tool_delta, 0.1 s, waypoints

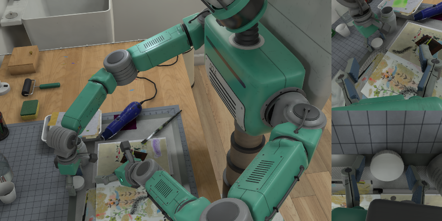R -373 1086 906, 0 100 0, 12 -1 99, 78. L -215 935 833, -62 50 61, 70 0 71, 105. Base. Camera 1851, -3 65 76, 100 5 0

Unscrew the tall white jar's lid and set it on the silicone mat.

R500500450500500500500 L500500499500500499500 B500500500
